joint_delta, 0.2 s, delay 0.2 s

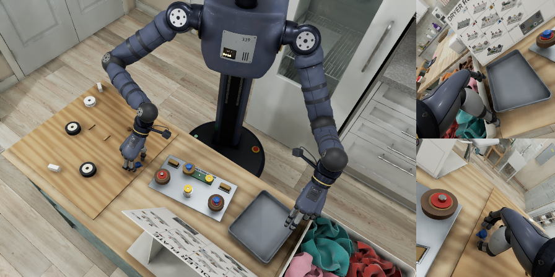R joints 31 52 -48 115 22 -82 72, 514 -280 24, 0 0 -100, 93 -38 0, 36, tips 15 21 124, 24 73 125, 6 72 125, -10 40 62, -22 39 56. L joints 33 28 -3 95 39 -90 -10, 599 310 118, 0 0 -100, -94 33 0, 96, tips 15 12 123, 24 -105 124, 6 -106 125, -10 -40 66, -21 -39 60. Torso joints 711. Base. Camera 1061 75 1075, -57 -9 -82, -23 97 5

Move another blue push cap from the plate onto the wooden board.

R540502512539543452475501t500499500i500501500m501500500r500500503l501500502 Lt500500500i500500500m500500500r500500500l500500499
